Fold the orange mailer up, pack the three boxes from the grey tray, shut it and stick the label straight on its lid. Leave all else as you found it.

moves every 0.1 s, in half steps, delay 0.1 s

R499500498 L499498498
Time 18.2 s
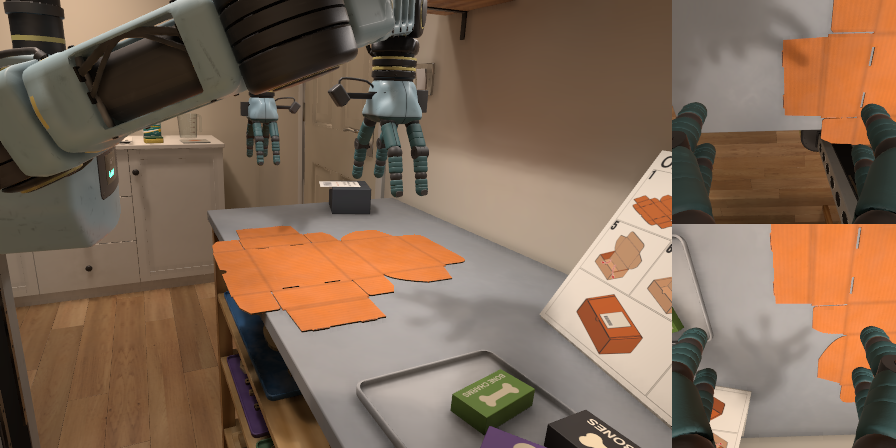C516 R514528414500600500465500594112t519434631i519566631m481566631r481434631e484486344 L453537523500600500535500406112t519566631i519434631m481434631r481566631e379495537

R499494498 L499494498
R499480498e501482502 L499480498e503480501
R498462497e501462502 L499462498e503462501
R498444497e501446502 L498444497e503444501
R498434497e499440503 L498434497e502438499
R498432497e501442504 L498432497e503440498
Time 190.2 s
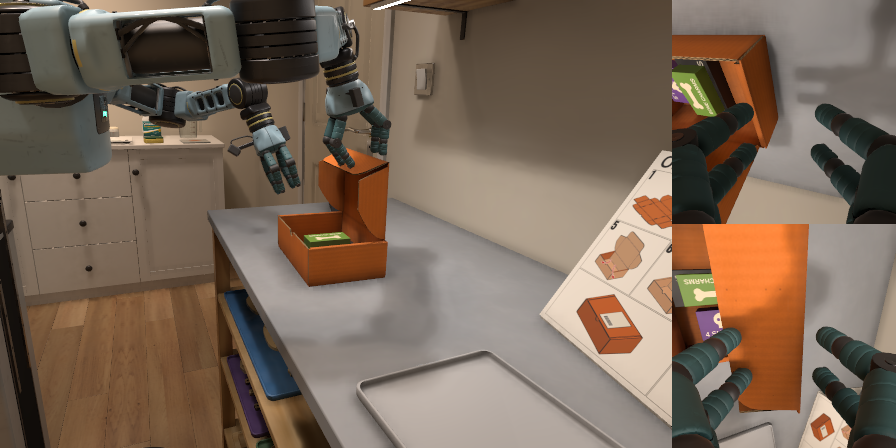C516 R508527468526596509590472533056t519460631i519533631m481532631r481466631e477485387 L470551508540590483476528593045t519531631i519469631m481469631r481531631e386513559

R465532492486500539500t500511499i500487497m500487497r500513498 L592502548465512488500
R461532493489500527500t500518498i500476494m500476494r500523495 L596504543465512488500
R458534495494500519500t500503501i500505501m500504501r500496501 L596506543465512488500
R457536498496500512500t500497501i500511502m500511502r500492501 L597506542465512488500
R457538501497500507500i500518503m500518503r500487502 L599508541464512486500
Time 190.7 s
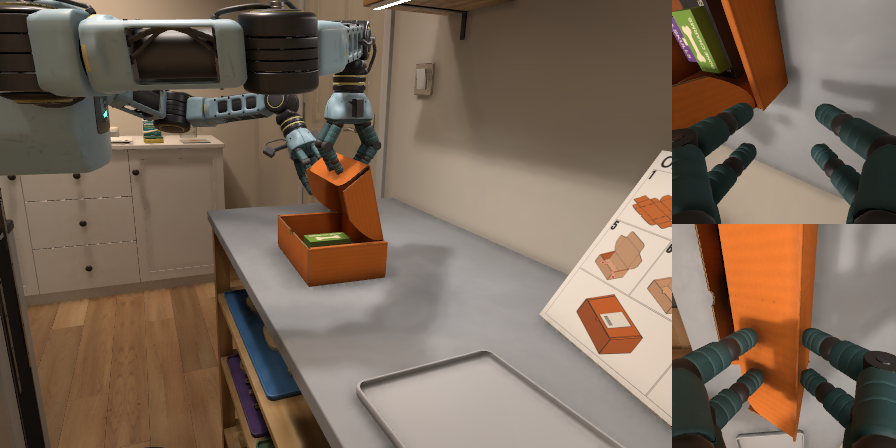C516 R501533467501600501594499534036t519471630i519523630m481523630r481474630e477488394 L488551517543580458487551585046t519531631i519469631m481469631r481531631e389516557

R458540502i500509501m500513501r500490501 L595516521468510488500
R456542504t500498500i500504500m500509500r500493501 L585526489473508489500
R457546505502500496500t500497500i500503499m500507499r500494500e501514494 L570538457483504493500
R459546507503500491500i500501499m500500499r500500499 L553546432
R462544509505500487500t500496500i500502499r500500499 L541552418
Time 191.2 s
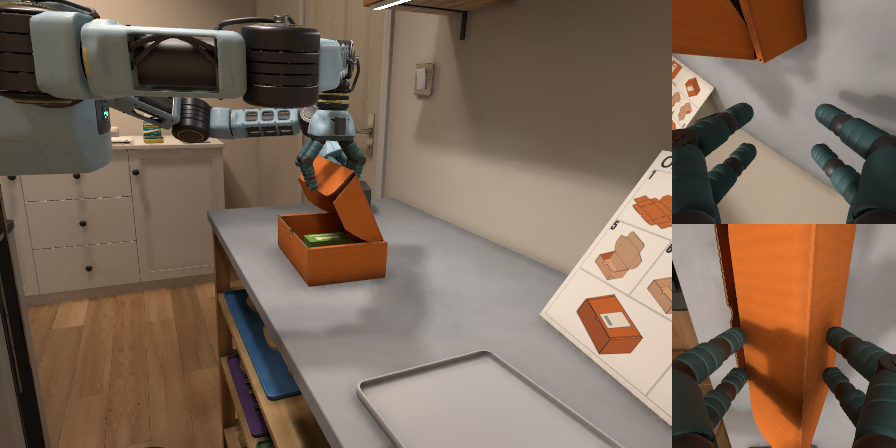C516 R492542468501600500594499535062t519463631i519541631m481542631r481460631e477492393 L507557516545567440497568573046t519531631i519469631m481469631r481531631e406520543

R467544508505500487500t500496500i500499500m500496500 L533556414
R473540507504500488500t500501500i500498500m500497500r500501500 L525560420
R482528503503500493500t500508500i500489501m500490501r500509500 L518556434e525514458
R490518500t500516498i500478499m500478499r500519498 L510544452
Rt500521496i500466495m500466495r500530494
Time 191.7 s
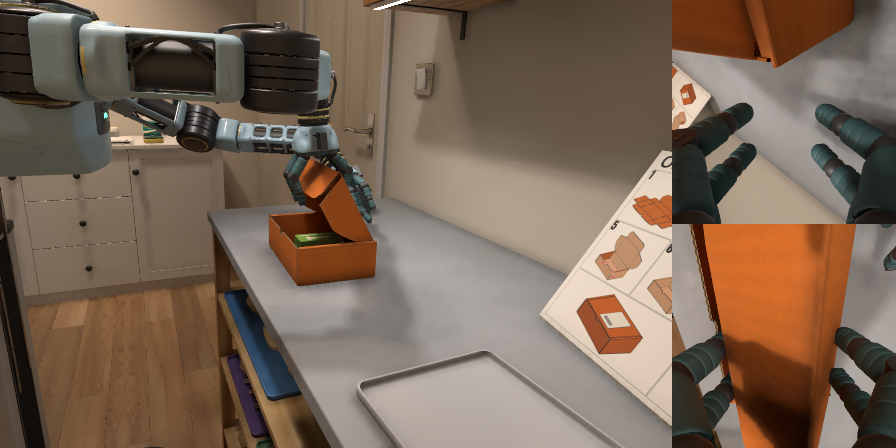C516 R488548470509600503593490534065t519463631i519544630m481544630r481463631e477494392 L513567503545566440497568573046t519531631i519469631m481469631r481531631e411524536

Rt500515497i500470496m500471496r500523495 L501512487
Rt500504499i500485498m500485498r500509498
Rt500495502i500499501m500499501r500497501
Rt500491502i500510502m500509502r500490502
Rt500492502i500510502m500510502r500491502
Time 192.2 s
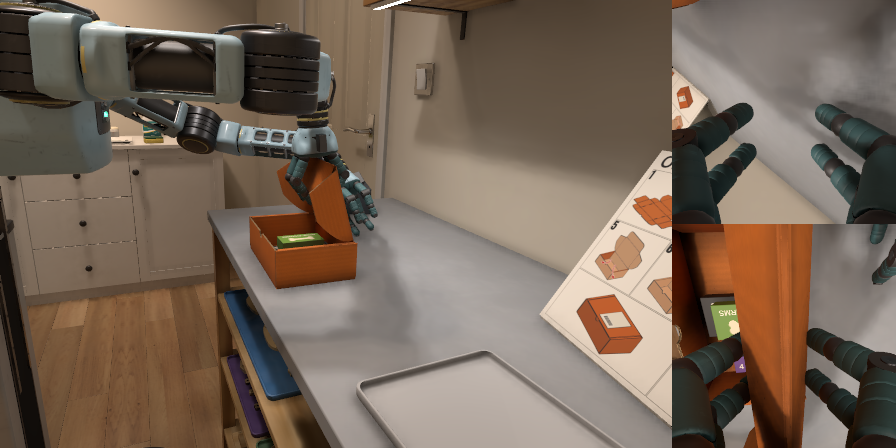C516 R488548470509600504593490534035t519474630i519525629m481525629r481477629e477495391 L513570501545566440497568573046t519531631i519469631m481469631r481531631e412524534

Rt500494500i500509501m500508501r500493501
Rt500505500i500497500m500497500r500504500 L496498498
Rt500506500i500496500m500496500r500504500
Ri500496500m500496500r500504500 L496498498
Rt500502500i500499500m500499500r500501500
